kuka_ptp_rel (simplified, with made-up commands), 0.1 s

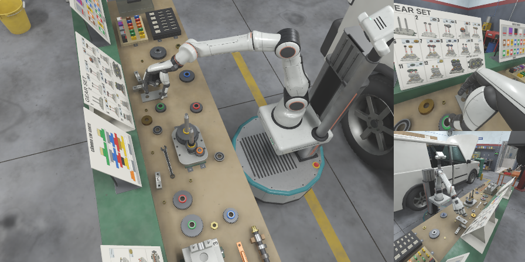R joints 23 15 92 10 34 7, 746 -195 902, 32 35 -88, 74 -67 0, 37, tips 21 26 176, 22 107 178, 9 62 105, -14 57 94, -30 55 85. Torso joints 286. Base. Camera 814 751 2060, -15 -50 -85, -96 28 1

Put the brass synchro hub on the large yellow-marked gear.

PTP_REL {A1 0.04, A2 0.02, A3 -0.02, A4 0.07, A5 0.02, A6 -0.08}
GRIP(37.5)
SET_base({forward 6.1, left 24.7, turn_left 0.07})
